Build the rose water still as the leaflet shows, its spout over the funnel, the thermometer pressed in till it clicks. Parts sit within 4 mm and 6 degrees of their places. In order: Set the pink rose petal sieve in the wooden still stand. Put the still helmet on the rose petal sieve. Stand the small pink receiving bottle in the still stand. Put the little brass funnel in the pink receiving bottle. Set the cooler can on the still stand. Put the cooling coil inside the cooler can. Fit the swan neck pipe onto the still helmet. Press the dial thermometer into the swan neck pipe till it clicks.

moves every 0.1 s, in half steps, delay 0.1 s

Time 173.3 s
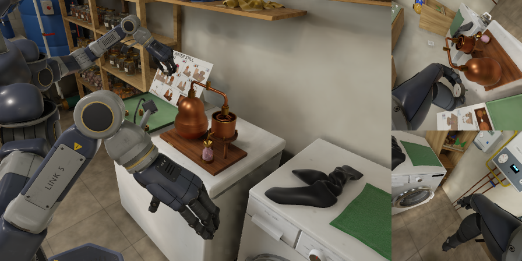C532 R496600335504600502596497471096t515488623i521606624m504606625r487607622l472604602e424604307 L474598531525589538418500557030t516477624i525433625m507432625r490457556l478458551e380590543

L572444451
L574450447500498500500
L578460445e577452455
L579470443e576458448
L579478443e569468444
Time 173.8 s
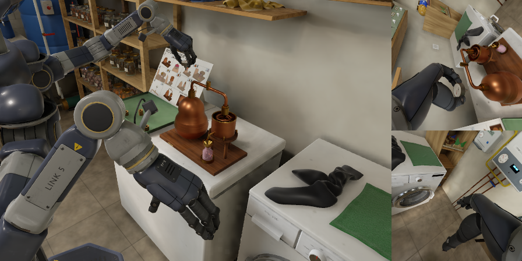C532 R496600335504600502596497471096t515488623i521606624m504606625r487607622l472604602e424604307 L495585517524589538417499556030t516477624i525433625m507432625r490457556l478458551e402577532

L578488445
L566504454
L550522466501498498500
L528528481
L508526493499500497500
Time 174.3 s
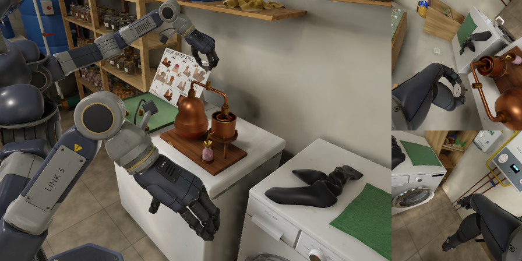C532 R496600334504600503596497471096t515488623i521606624m504606625r487607622l472604602e424604307 L514586504524589538416499555030t516477624i525433625m507432625r490457556l478458551e415574520

L497516501
hold
hold
hold
L498500499
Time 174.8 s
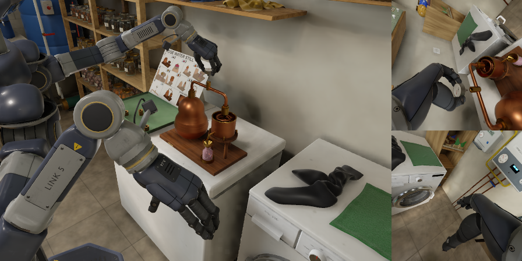C532 R496600335504600503596497471096t515488623i521606624m504606625r487607622l472604602e424604307 L514589504525589538417500555030t516477624i525433625m507432625r490457556l478458551e415576521

L497500501496502503500t503464486m499518493
L496502503493502505500
L498504504492502507500
L498508504494502506500
L497508501495502504500
